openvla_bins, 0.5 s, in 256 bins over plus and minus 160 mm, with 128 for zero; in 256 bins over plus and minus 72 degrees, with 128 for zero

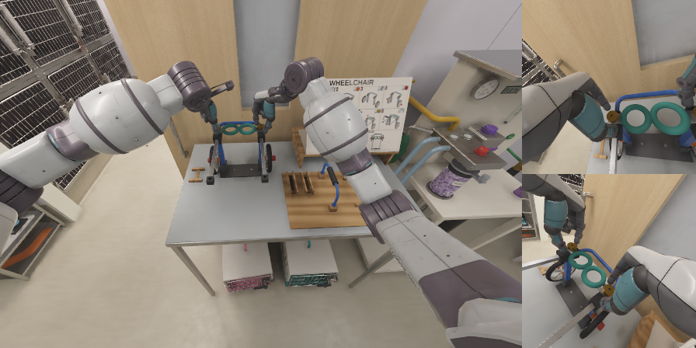R 1 -187 737, -17 70 70, -54 -66 53, 20, tips 21 30 153, 22 86 154, 8 54 93. L -177 -182 728, 14 57 81, 43 70 -57, 20, tips 21 -30 153, 22 -86 155, 9 -54 92. Head -3 47. Camera 1537, 0 -68 -73

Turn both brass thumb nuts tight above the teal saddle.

128 128 127 128 128 128 26 128 134 128 129 123 128 128 128 128 128 128 128 128 128 128 43 128 128 128 128 128 128 128 128 128 128 128
